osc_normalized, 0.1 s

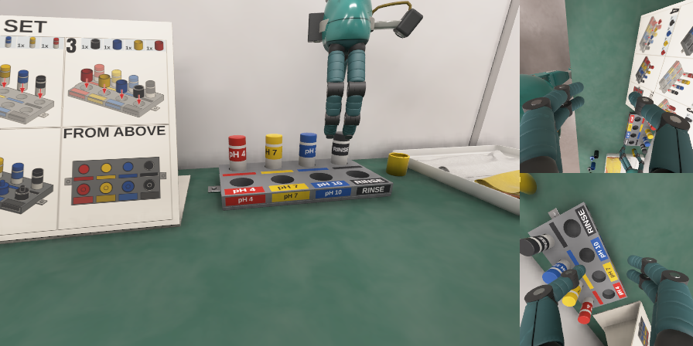R 518 -200 949, 1 -2 -100, -92 38 -1, 60, tips 0 -39 146, 12 38 147, -12 38 147. L 369 249 1152, 0 1 -100, 100 -1 0, 64, tips 0 41 145, 12 -40 147, -12 -40 147. Base. Head -12 20. Camera 193 -19 1000, 92 -20 -34, -21 -98 0

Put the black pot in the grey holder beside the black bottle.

[-0.060, -0.058, -0.008, 0.002, 0.003, -0.088, 0.05, 0.000, 0.000, 0.000, 0.000, 0.000, 0.000, 0.000, 0.000, 0.000, 0.000, 0.000, 0.000, 0.000, 0.000, 0.000, -0.03, 0.000, 0.000, 0.000, 0.000, 0.000, 0.000, 0.000, 0.000, 0.000, 0.000, 0.000, 0.000, 0.000, 0.000]
